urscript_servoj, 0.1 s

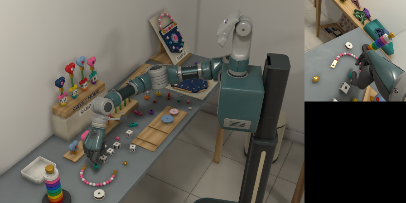R joints 79 -3 -82 58 92 -57 -27, 573 243 63, -2 0 -100, 13 99 0, 12, tips 17 28 106, 18 66 107, 6 43 74, -10 40 66, -21 39 60. Torso joints 623. Base. Camera 140 1332 1155, 16 -81 -57, -98 -19 0
servoj([1.3752, -0.0452, -1.4336, 1.0131, 1.6143, -1.0030, -0.4720])
rq_move(224)
set_thumb([0.017, 0.028, 0.106])
set_index([0.018, 0.066, 0.107])
set_middle([0.006, 0.043, 0.074])
set_ring([-0.010, 0.040, 0.066])
set_little([-0.021, 0.039, 0.060])
set_torso([0.623])
set_base([0.000, 0.000, 0.0000])

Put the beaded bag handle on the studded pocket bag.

servoj([1.3762, -0.0403, -1.4346, 1.0227, 1.6120, -1.0015, -0.4666])
rq_move(223)
set_thumb([0.017, 0.027, 0.106])
set_index([0.017, 0.065, 0.108])
set_middle([0.006, 0.043, 0.075])
set_ring([-0.010, 0.040, 0.067])
set_base([0.024, 0.030, 0.0650])
